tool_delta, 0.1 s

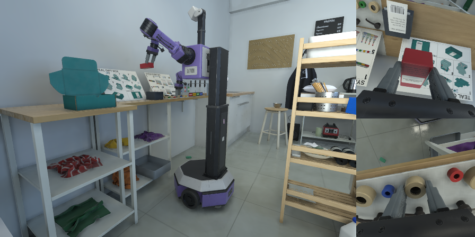R -2 85 1904, -11 99 7, -56 0 -83, 41. L -242 -209 1563, -34 91 23, -57 0 -82, 57. Base. Camera 975, 0 17 98, 100 0 0

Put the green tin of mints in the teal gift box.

R501499505500500500511 L500500500500500500490 B500500500
